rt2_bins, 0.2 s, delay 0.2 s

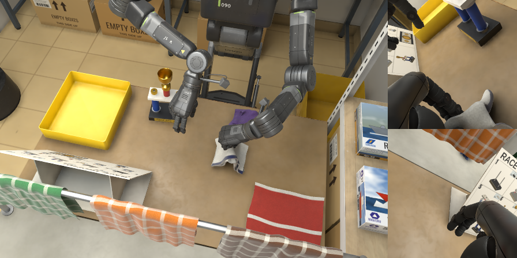R 538 -87 188, 0 0 -100, 96 -29 0, 57, tips 15 11 125, 24 83 125, 6 83 125, -10 40 66, -21 39 60. L 537 68 96, 0 -2 -100, 0 100 -2, 5, tips 14 -28 125, 25 -48 125, 6 -49 127, -10 -43 56, -22 -42 51. Base. Camera 1177 70 1173, -53 -11 -84, -22 98 1

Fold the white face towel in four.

0 128 128 128 128 128 128 102 128 128 128 128 128 128 128 128 128 128 128 128 128 128 128 128 128 132 128 128 128 255 128 128 128 128 128 128 128 128 128 128 128 128 128 128 128 128 128 128
